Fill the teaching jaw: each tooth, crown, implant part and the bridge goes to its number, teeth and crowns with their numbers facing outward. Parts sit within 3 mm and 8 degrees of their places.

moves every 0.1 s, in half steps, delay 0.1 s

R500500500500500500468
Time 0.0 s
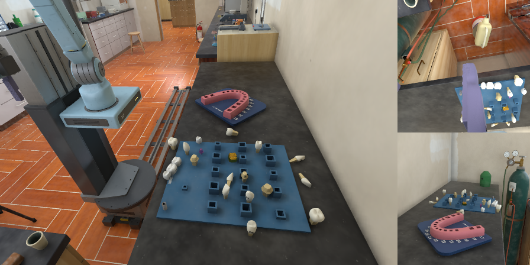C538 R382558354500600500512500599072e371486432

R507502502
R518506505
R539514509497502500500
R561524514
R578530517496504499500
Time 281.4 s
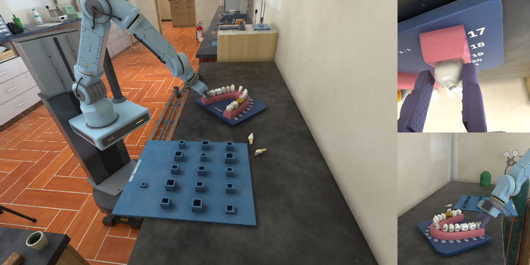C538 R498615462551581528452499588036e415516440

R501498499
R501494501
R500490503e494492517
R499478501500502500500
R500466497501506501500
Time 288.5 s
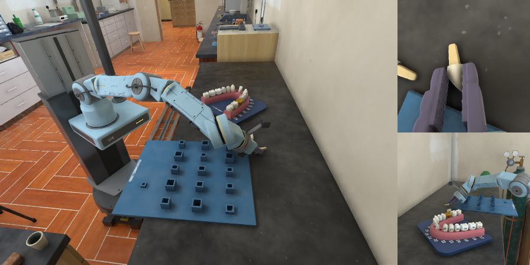C538 R543622369570566526540494409016e448578411

R439464515473482535500
R416464514465476545500
R404466513461470552500
R399472508461464555500
R400478503458462555500
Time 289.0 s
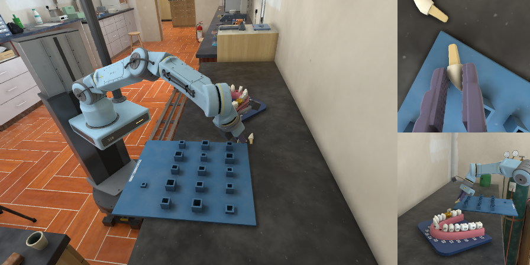C538 R525613372540590516560487421016e448561422

R407486493454460550500
R418488487453458543500
R434492478450458540500
R452494471449458533500
R469500471449458528500e515500572
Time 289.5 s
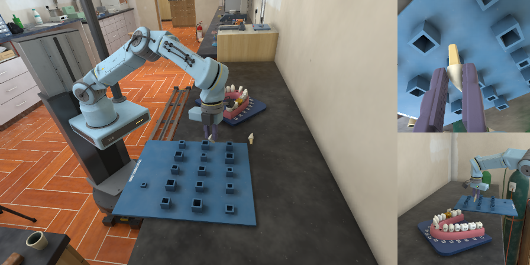C538 R502609370499598480589492454016e448550440

R479500473452462525500
R492504480464474518500
R496506487477484511500
R497506494487492504500
hold
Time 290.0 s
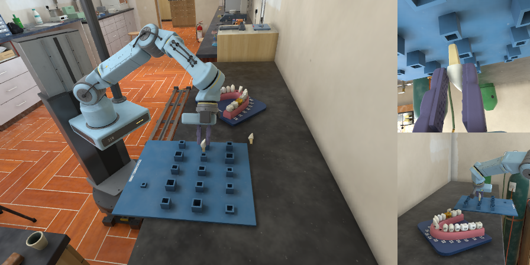C538 R497609364492583445599499484016e451551454

hold
R501506499
R501512499501502501500
R500514500
R500514500
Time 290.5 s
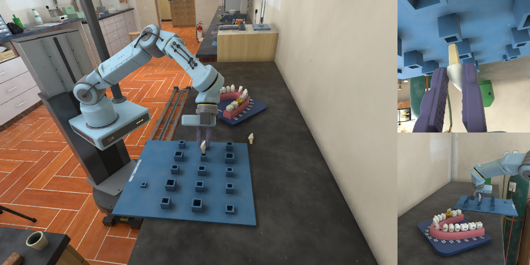C538 R497611363492582444599499484016e452552455

R500516500
R500520500
R500522500
R500520500
R500514500
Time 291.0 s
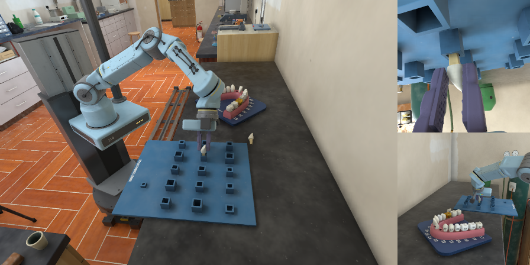C538 R497616363491582444599499484016e453554455

R500506500
hold
R500502500
hold
hold
R500500500500500500510
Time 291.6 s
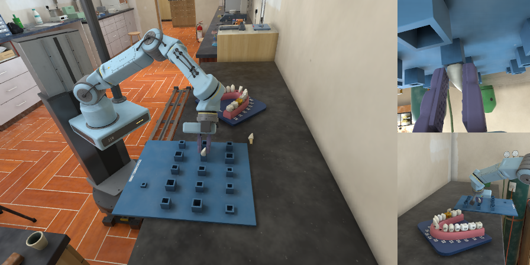C538 R497618363491582444599499484016e453555455

R500500500500500500508
hold
hold
hold
R503496500
R503492500
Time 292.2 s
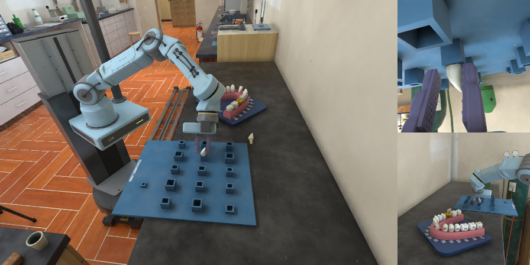C538 R497618363491582444599499484024e453555455

R503482500
R503474500
R504470507497498500500
R503474517496496501500
R504490530491496503500
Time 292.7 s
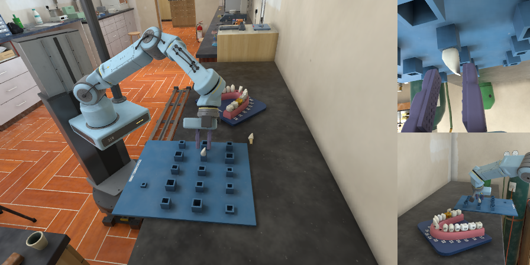C538 R498613364492582443599499485024e452553455

R504510535489496503504
R505522531491496503500
R503522520494496503500
R501514510
hold
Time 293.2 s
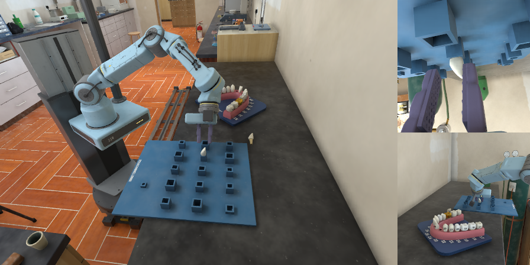C538 R499615371492577437599501489024e453554465

hold
hold
R500502500
hold
hold
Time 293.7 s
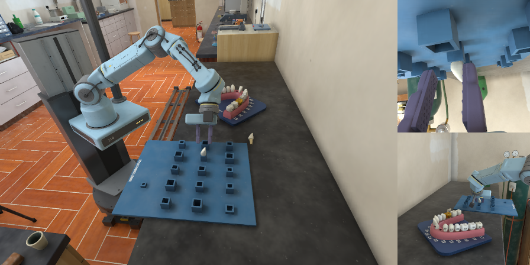C538 R499615372492577437599501489028e453554466

hold
R498486477
R495474460499500499500
R495484466
R499502484
R500514489
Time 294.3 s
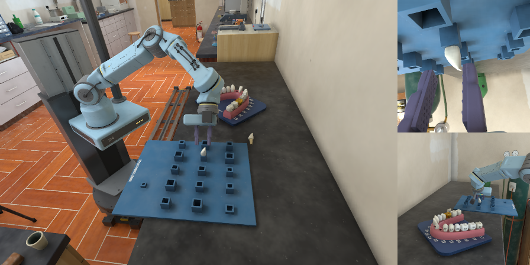C538 R498612366493577436599500489028e453553461

R499518484
R499518484
R496518484
R493512490
R494506494
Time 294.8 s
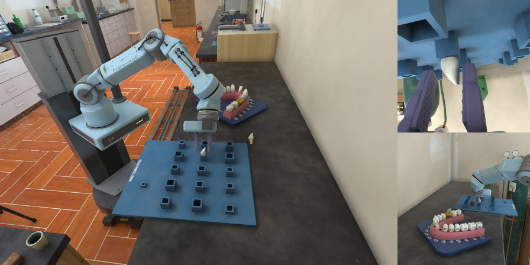C538 R497617362493577436599500489028e454556458

hold
R500502500
R499502501500500500472
R499500501
hold
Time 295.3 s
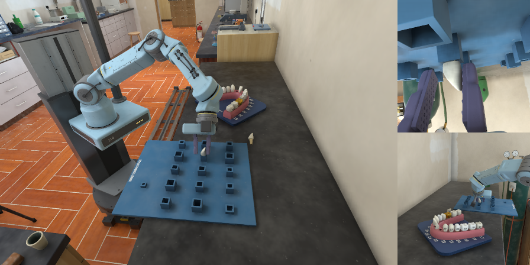C538 R497618362493577436599500489026e454556458

hold
hold
hold
R500496500
R500488500
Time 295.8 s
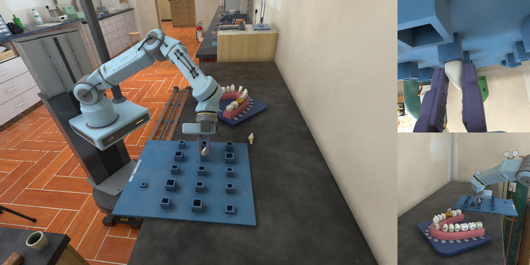C538 R497617362493577436599500489016e454556458

R501474501
R504464504
R511460520501498501500
R519462540501494501500
R532472567501490499500
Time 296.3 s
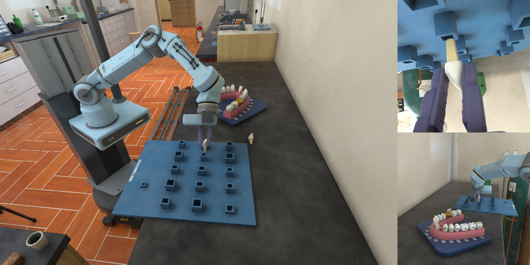C538 R498609365493577437600501490016e452552459

R544480588501486499500
R551484601503486500500
R554486604503486500500
R555484608500484500500
R555484608500482500500
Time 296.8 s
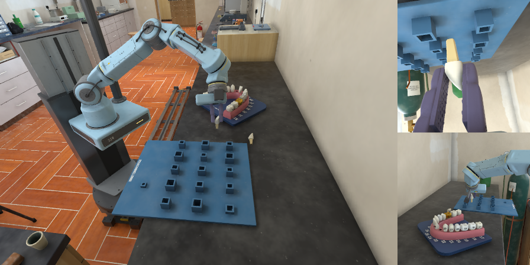C538 R511604391502578438600500503016e450548473

R552484605503484500500
R551484604501484499500
R552486605500484500500e496514548
R555490608500484500500
R556494610499484499500
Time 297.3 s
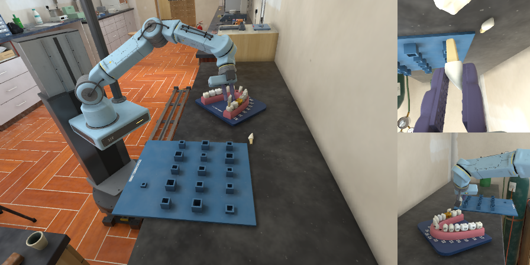C538 R526599420512578439598500519016e447549487

R555494608499484499500
R554496607499484499500
R554498607499482499500
R551500604499484499500
R545502593497486500500
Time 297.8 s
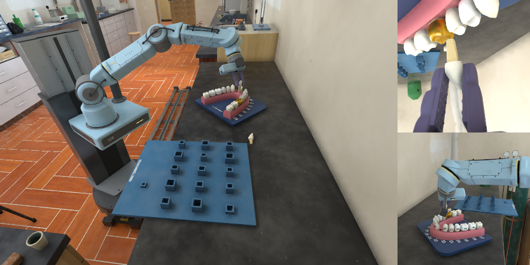C538 R541598450522577441594499534016e449557495

R532508564500490500500
R519508537500494500500
R510504516
hold
hold
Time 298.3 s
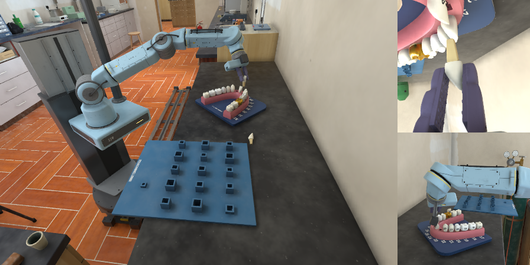C538 R547599463526577441592500540016e452565496

R500500500
R501502501
R500510500499500501500
R500520500
R500524500499502501500
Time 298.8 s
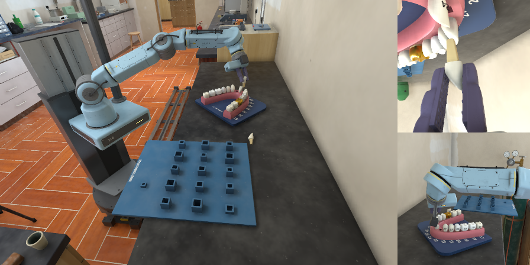C538 R547601463525577441592501540016e453566496

R500524500
R500526500
R500524500
R500520500
R500516500
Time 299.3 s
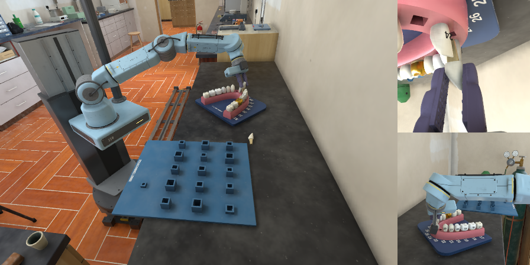C538 R547607463524576440592501539016e453569497

R500516500
R500518500
R500520500
R500520500
R500516500
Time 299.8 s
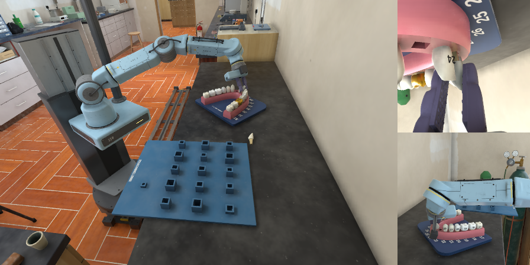C538 R547612463524576440592501539016e453570498

R500510500
hold
hold
R500502500501500501510
R500502500501500501508
hold
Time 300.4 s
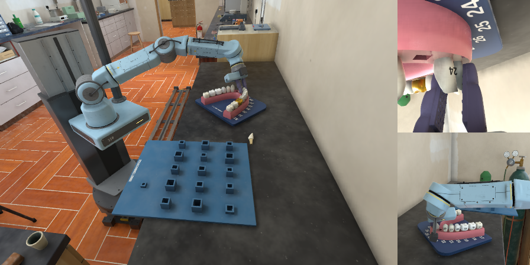C538 R547614463524577440592501539017e453571499

hold
hold
R501496499
R503490500
R503478500
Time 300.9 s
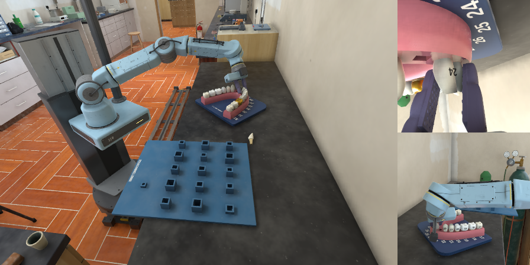C538 R547614463524577441592502539024e454571498

R503466500499496501500
R500460489497488508500
R498460475493480518506
R494470456488468531500
R491482442485456542500
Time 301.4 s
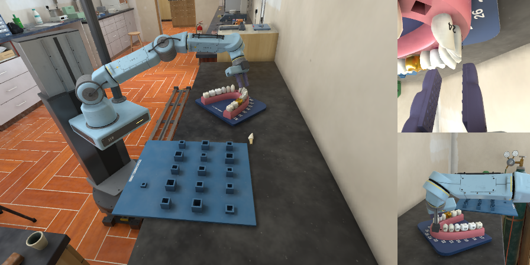C538 R547605460524577440588509547025e454568495

R490492435485450548500
R488498431484446549500
R488506433485446551500
R488510433485448551500
R490514432487448549500
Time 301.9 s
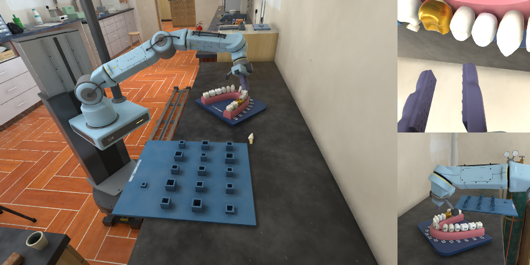C538 R544603443518577439544549575030e455562485

R488516433488446551500
R488516433488446551500
R488516431489446552500
R488518431492448552500
R490518432492446552500
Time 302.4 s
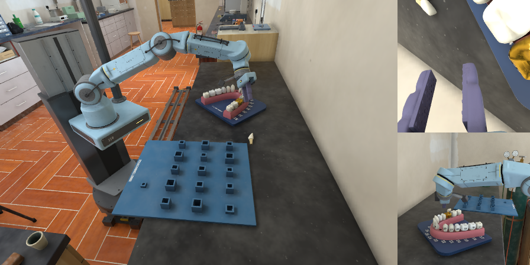C538 R541607424511577438476563574030e456561474

R488518433492446552500
R488516433494446551500
R490516432494448551500
R490518432494446551500
R490520438495450549500
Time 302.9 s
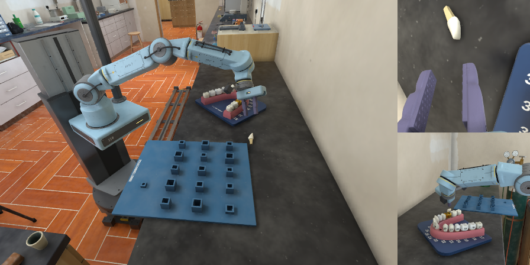C538 R538612405505577436418540542030e458564460

R491514442498454547500
R492512455498464535500
R495508469500476523500
R497502489500490511500
hold
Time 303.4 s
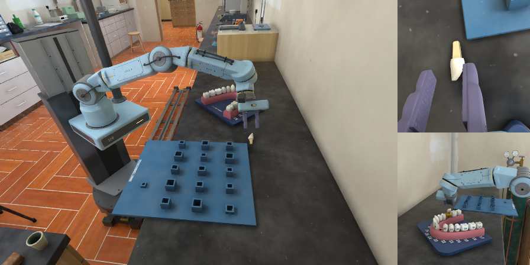C538 R536616392500576435400506506030e459569450

hold
hold
R503516509500498500500
R505528517501498501500
R504526513
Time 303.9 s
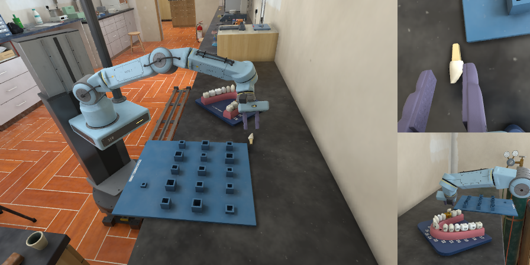C538 R536617392500576435400504505030e459569450

R500516497
R499514487
R500518483
R502520484
R502516487
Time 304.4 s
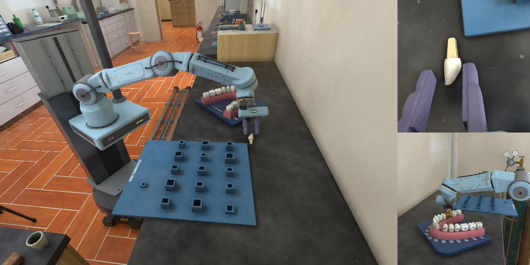C538 R536623391500577436400503505030e460573450

R503512489
R504508493
hold
hold
R501500499500500500470
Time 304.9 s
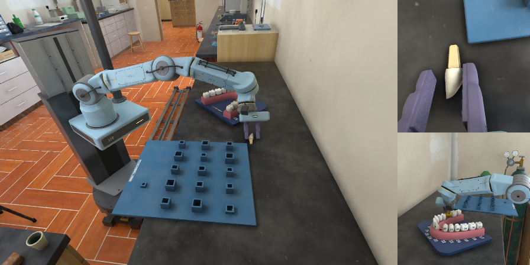C538 R537626389500577436400503505030e461576447

R501500499
hold
hold
hold
hold
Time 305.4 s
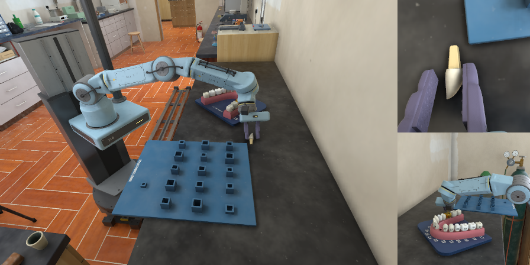C538 R537626389500577436400503505024e461577447

hold
hold
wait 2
R500494500
R499488499
R494478497500502500500
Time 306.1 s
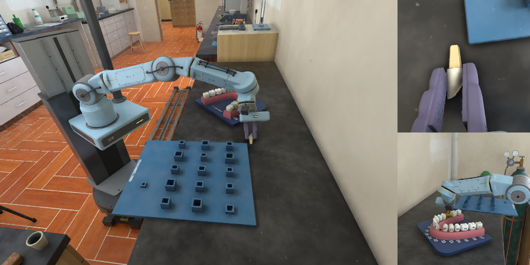C538 R537625389500577436400503505017e461577447

R487472496503504500500
R468466490504512499500
R445466481504518499500e483438508
R425470472506526497500e476432510
R409474466507534499500
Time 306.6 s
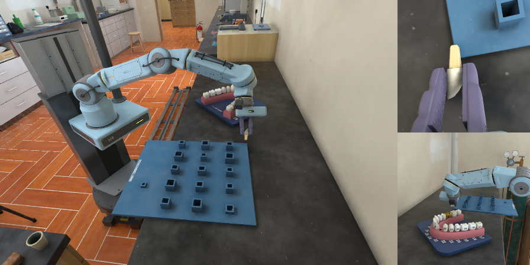C538 R530618386495578438401504513017e458567448

R394482460507538499500
R387492459507540499500
R385498459504542499500
R385498459501542501500
R385500462500542503500
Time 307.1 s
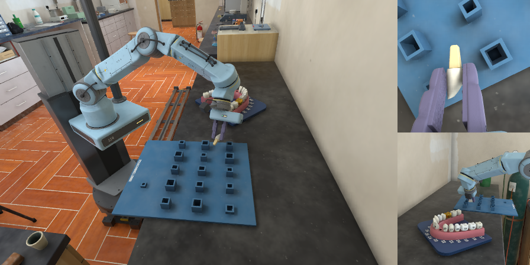C538 R502614376477582448412505547017e449549446

R386500460499544504500
R389502460497542506500
R389504460494540506500e489488486
R390506462494540506500e492494486
R400506466493536507500
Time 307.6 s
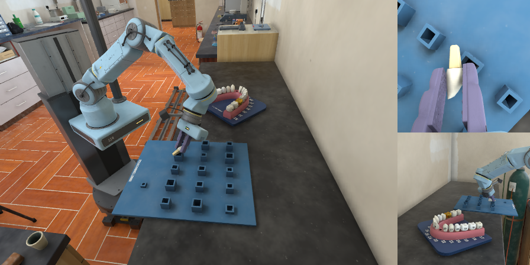C538 R471615365455580460436504577017e444542442

R428506475494526506500
R454506484496516504500
R477504491497508503500
hold
hold
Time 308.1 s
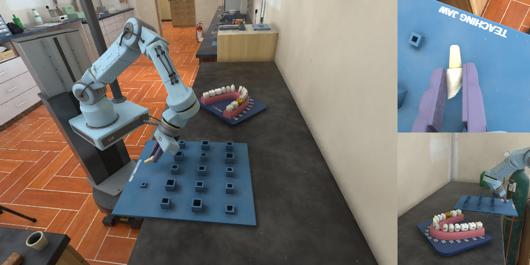C538 R453616359444576467455505589017e443542438

hold
hold
R500512500499502499500
R500526500
R500532500
R501530501
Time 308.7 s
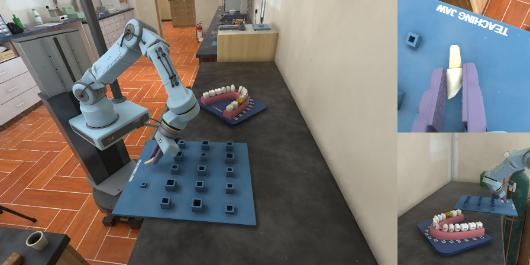C538 R453619359444576467456506589017e444544438

R500522500
R500514500
hold
R500502500
hold
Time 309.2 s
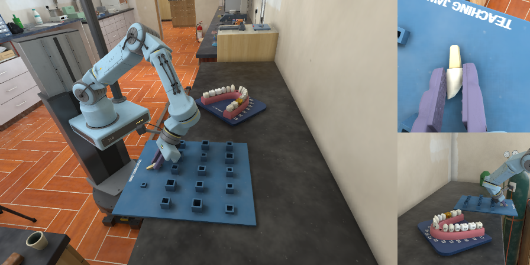C538 R453624359444576467456506589017e445546437

hold
R500500500499500501510
R500500500499500501506
hold
hold
R500498500
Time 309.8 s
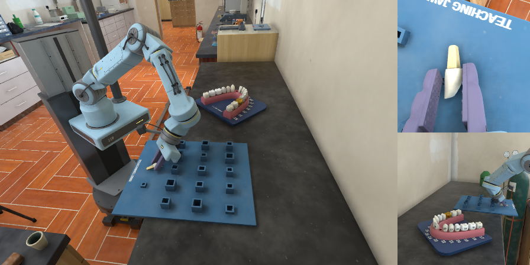C538 R453624359444576467456506589023e445547438

R499494501
R499488501
R500478503500500497500
R497472503503500492500
R492472500509502480500
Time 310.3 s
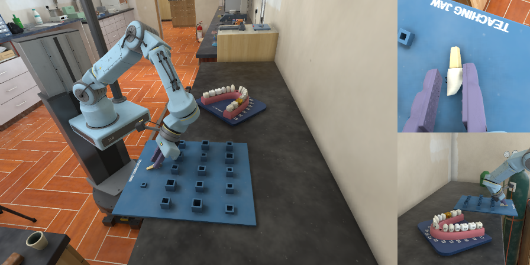C538 R453621360445577467456507589023e444545438

R489480497516504468500
R487488496522504454500
R489492497525504448500
R492494500525504448500e421448456
R496496501522504456506
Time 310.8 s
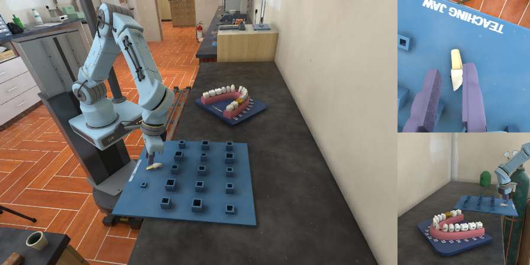C538 R450616359477596484461506592023e428530430

R497496503516504468500
R499498501510502482500
hold
hold
hold
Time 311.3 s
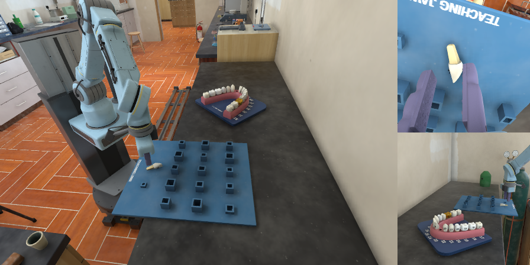C538 R449616359497600494464504593029e417524424

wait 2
R507500504503512494493
R518498510507524490500
R531498517514540486500
R541498525521554485500
R546496528524562485500
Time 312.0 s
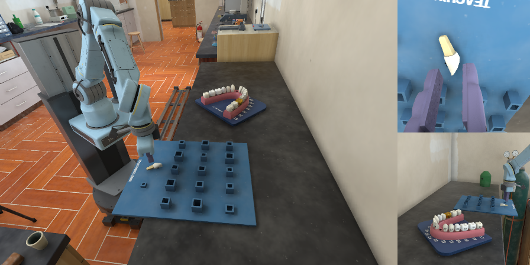C538 R453615362503600500481500598022e417524423

R548494526528566486500e516512499
R546494525531568489500
R544496522531568495500
R538496519531568500500
R534496515531566503500
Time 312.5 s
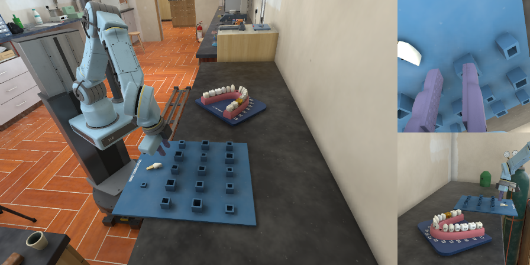C538 R466614369520596519541474587022e422528422

R528494512531568509500
R524496507530568513500
R518498502528566517500e528524506
R511502497525566523500
R507504493521566527500
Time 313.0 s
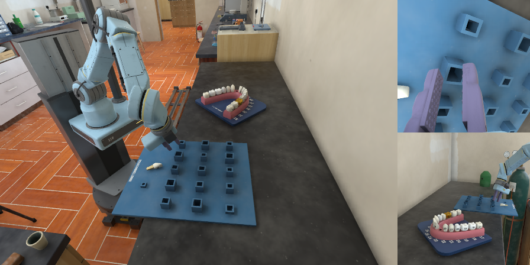C538 R473613371527591531586462535023e428533423

R499504487518564530500
R492504483514566534500
R489504480509568538500
R483504477504566538500
R478506471501566538500
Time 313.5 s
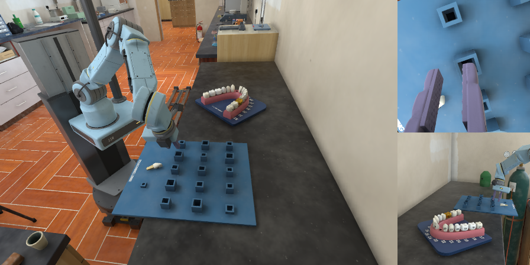C538 R472614368519594529595490471023e435540425

R476506470495564538500e534540509
R474504467491564539500e537544509
R472504468488562537500e532544505
R469504468485558534500
R478504474488544525500
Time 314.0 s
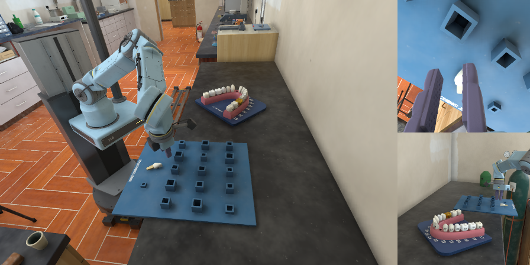C538 R466615359498598519558516420022e444551427

R486502483491528517500
R492500491494514508500
hold
hold
hold
